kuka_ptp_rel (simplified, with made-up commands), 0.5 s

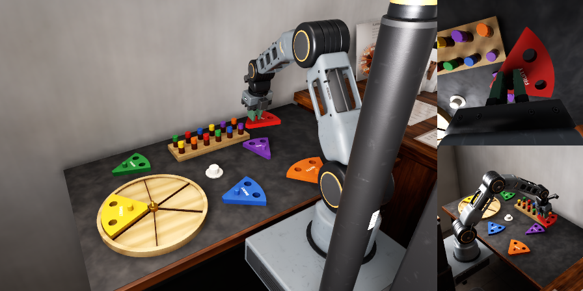R joints 13 31 91 1 45 -11, 585 -118 109, 22 -4 -98, -4 -100 3, 15. Torso joints 480. Base. Camera -251 493 621, 74 -41 -53, -50 -87 -3

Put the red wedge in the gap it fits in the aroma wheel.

PTP_REL {A1 -12.76, A2 -7.21, A3 11.44, A4 -1.74, A5 -4.48, A6 3.83}
GRIP(0.0)
